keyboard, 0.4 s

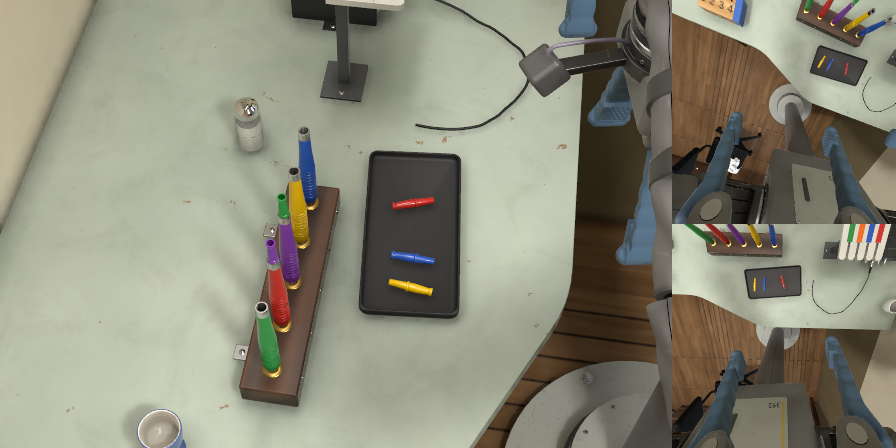R 207 715 760, 0 100 0, -2 0 100, 124. L 217 693 496, 0 100 0, -2 0 100, 124. Camera 1139, -2 83 55, 100 3 0

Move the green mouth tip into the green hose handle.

L> a27 f14 w13 q1 x31
